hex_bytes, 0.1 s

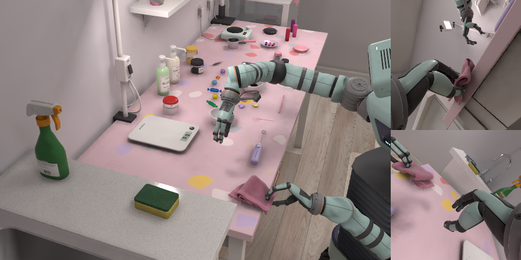R 96 818 1176, -8 98 -16, -46 -18 -87, 36, tips 13 15 104, 18 64 105, 3 64 105. L 233 910 981, -90 44 2, 42 87 -24, 12, tips 13 -26 105, 18 -52 106, 3 -49 106. Camera 917, 0 56 83, 100 -1 0

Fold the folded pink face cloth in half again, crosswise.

8008008008008008008D58008008008008008008008008007FC7EE7FE800800800FFF8017EE801800813801800819801
